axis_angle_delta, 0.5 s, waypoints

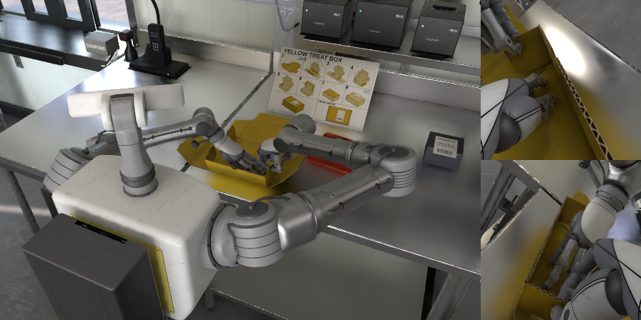R 619 -64 63, 13 -6 -99, 12 99 -5, 0, tips 18 42 122, 20 56 123, 7 49 67, -11 47 60. L 629 90 -11, 7 1 -100, -5 100 0, 39, tips 30 -105 101, 29 -155 104, -2 -165 110, -19 -157 105. Base. Camera -410 -446 973, 70 34 -62, 43 -90 -1

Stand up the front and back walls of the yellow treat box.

right position: 1.4 -0.1 -1.3; rotation: -0.79 -0.49 -0.37 0.2; thumb: 0.1 0.9 -0.3; index: 0.1 -0.7 -0.4; middle: 0.0 0.0 0.0; ring: 0.0 0.0 0.0
left position: -0.1 0.3 -0.9; rotation: 0.95 0.28 -0.12 3.9; gripper: 2.4; thumb: 0.0 0.0 0.0; index: 0.0 0.0 0.0; middle: 1.2 2.2 1.9; ring: 0.0 0.0 0.0
base: 0.0 0.0 0.0
